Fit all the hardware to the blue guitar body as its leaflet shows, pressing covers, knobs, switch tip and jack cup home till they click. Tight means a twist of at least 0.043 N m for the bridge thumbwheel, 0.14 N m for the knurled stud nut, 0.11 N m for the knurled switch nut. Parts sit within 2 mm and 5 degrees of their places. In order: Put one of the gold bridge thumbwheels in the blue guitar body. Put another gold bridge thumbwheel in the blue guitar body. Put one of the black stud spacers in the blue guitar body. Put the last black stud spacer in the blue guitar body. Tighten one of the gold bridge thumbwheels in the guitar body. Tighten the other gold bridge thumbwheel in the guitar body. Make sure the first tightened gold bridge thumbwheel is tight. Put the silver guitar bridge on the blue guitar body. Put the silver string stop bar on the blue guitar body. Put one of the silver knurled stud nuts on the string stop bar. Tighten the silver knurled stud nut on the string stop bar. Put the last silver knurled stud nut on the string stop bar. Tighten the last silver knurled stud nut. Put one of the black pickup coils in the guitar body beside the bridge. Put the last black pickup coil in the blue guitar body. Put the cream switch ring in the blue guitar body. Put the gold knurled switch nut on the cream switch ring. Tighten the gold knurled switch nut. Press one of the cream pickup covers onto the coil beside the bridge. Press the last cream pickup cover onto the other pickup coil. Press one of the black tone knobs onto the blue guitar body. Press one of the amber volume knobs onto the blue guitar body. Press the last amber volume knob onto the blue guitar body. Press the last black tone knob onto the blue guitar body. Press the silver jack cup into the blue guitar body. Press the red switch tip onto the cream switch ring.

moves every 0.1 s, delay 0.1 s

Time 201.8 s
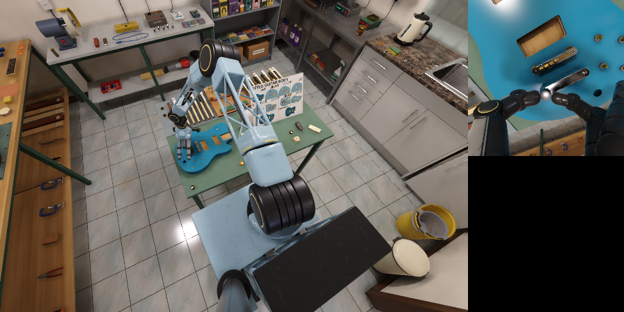C560 R425759424500600496503496400015t500480658i530625657m500518660r470624657e490597403

Rt500501500m500495500
Rt500500499m500498499
Rt500501499i500496503m500497498r500495504
R500501500i500494505r500493506
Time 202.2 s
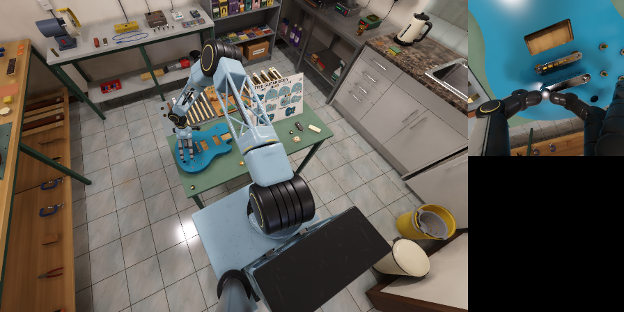C560 R425759424501600496507496400012t500480658i530624658m500516660r470624658e490597403

R500500500500511500500t500502499i500493506m500497498r500493506
R500500500500530500500i500492506r500494505
R500500500500545500500i500493505r500493505
R499500500500551500500
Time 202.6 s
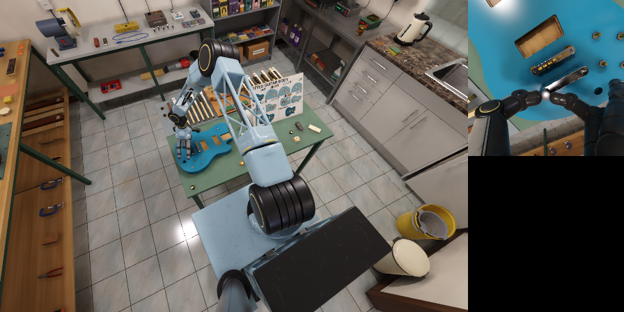C560 R425759424499600496471496404012t500481658i530614665m500516660r470615665e487595401

R499500500500552500500t500502499i500496502r500496503
R499500500500553500500
R499500501500554500500
R500500501500556499500
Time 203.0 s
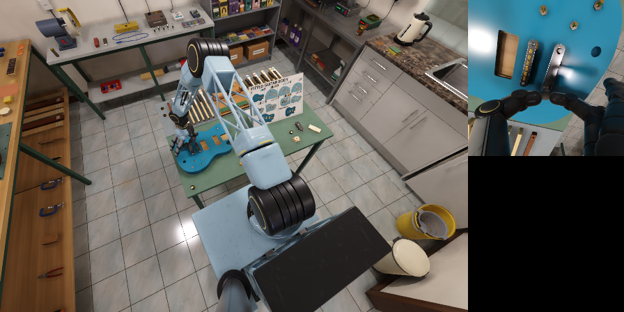C560 R424759424497600497413496450012t500481658i530610667m500516660r470612667e478590396

R500500501501557499500
R500500501501558499500
R500500501501559500500
R500500501500560500500
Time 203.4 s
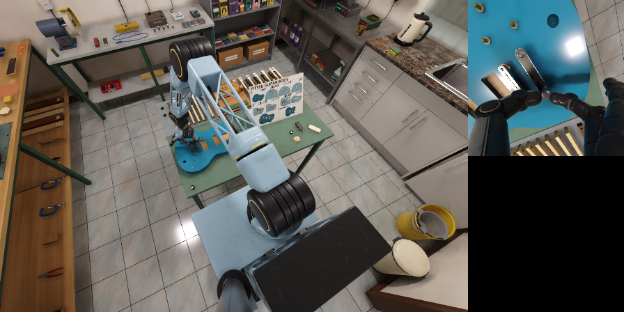C560 R425759425497600501405497531013t500480658i530610667m500516660r470611668e466587388

R500500501500560500500
R501500501500560499500
R501500501501560499500
R500500501501560499500
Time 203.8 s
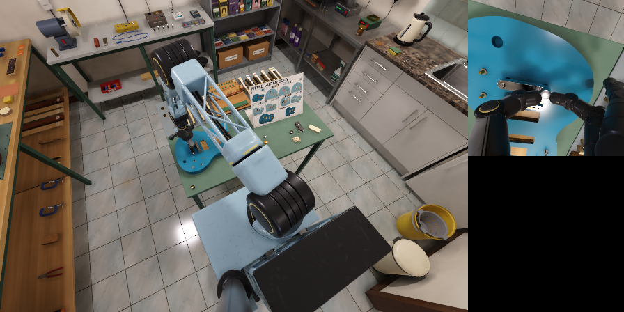C560 R425759425499600502462498592013t500480658i530610667m500516660r470611668e455586380

R500500501501560500500
R500500501501547500500
R500500501501524500500
hold
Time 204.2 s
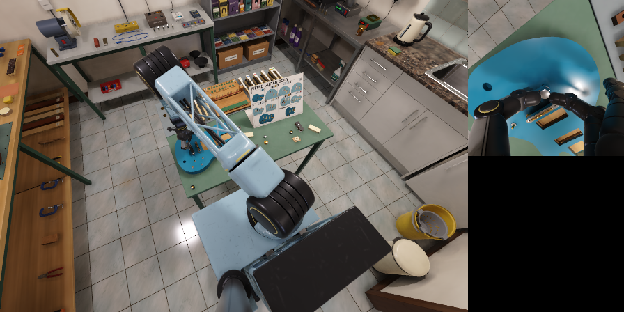C560 R425759425501600503525497597013t500479658i530610667m500516660r470611668e447588373

R500501501500500500500
hold
Rt500506497m500493497
R500501500502498499500t500510495i500498502m500488494r500497501
